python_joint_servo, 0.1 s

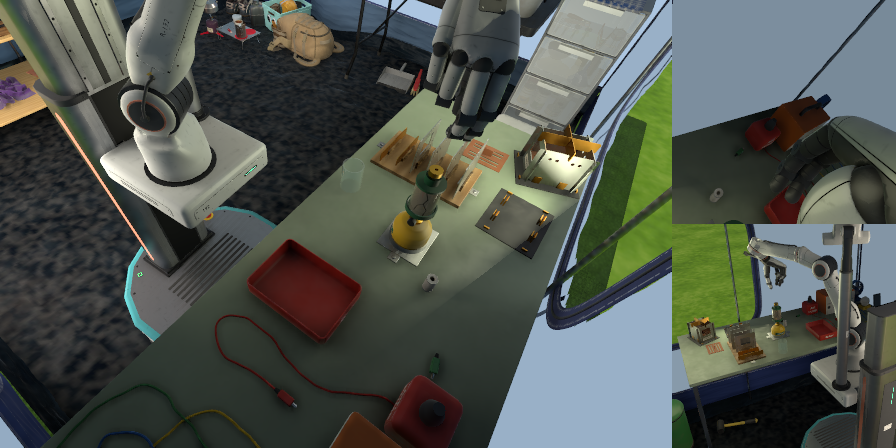R joints -29 22 65 -78 120 52, 633 164 352, 0 -1 -100, 38 -92 1, 42, tips 21 35 176, 34 98 178, 9 98 178, -14 57 94, -30 56 85. Torso joints 443. Base. Camera 697 -363 684, -27 54 -80, 84 54 7
arm.servo_j([-0.508, 0.376, 1.133, -1.362, 2.090, 0.914])
arm.gripper.move(0.042)
arm.move_thumb(0.021, 0.035, 0.176)
arm.move_index(0.034, 0.098, 0.178)
arm.move_middle(0.009, 0.098, 0.178)
arm.move_ring(-0.014, 0.057, 0.094)
arm.move_little(-0.030, 0.056, 0.085)
torso.move(0.443)
base.move(0.000, 0.000, 0.000)

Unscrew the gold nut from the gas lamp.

arm.servo_j([-0.508, 0.377, 1.115, -1.374, 2.108, 0.894])
torso.move(0.419)
